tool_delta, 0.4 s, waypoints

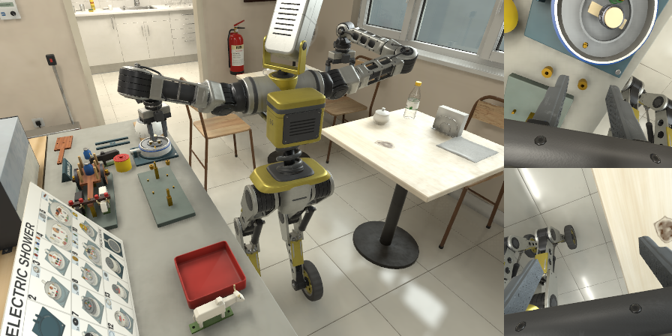R 400 456 1479, 0 100 0, 94 0 34, 110. L -377 582 1145, 0 100 0, 78 0 63, 44. Base. Camera 697, 0 54 84, 100 1 0

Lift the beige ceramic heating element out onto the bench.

R500500500 L561501499500500524500 B500500500
